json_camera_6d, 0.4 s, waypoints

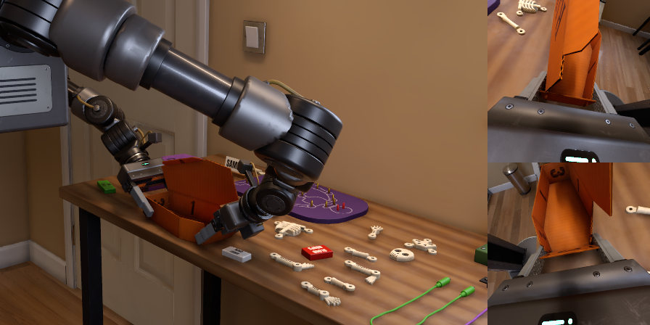R -51 142 1369, -55 44 70, 72 -16 67, 86. L -176 98 1496, 54 73 -42, -73 16 -67, 78. Base. Camera 1328, 3 -96 -27
{"right": {"position": [-0.051, 0.142, 1.369], "rotation": [-0.412, -0.881, 0.232, 0.724, -0.162, 0.671], "gripper": 0.086}, "left": {"position": [-0.176, 0.098, 1.496], "rotation": [0.419, -0.664, -0.620, -0.728, 0.162, -0.666], "gripper": 0.078}, "base": [0.000, 0.000, 0.000]}

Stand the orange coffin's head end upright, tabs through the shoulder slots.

{"right": {"position": [-0.057, 0.141, 1.375], "rotation": [-0.564, -0.705, 0.430, 0.718, -0.163, 0.676], "gripper": 0.083}, "left": {"position": [-0.176, 0.099, 1.495], "rotation": [0.418, -0.666, -0.618, -0.728, 0.163, -0.666], "gripper": 0.075}, "base": [0.000, 0.000, 0.000]}
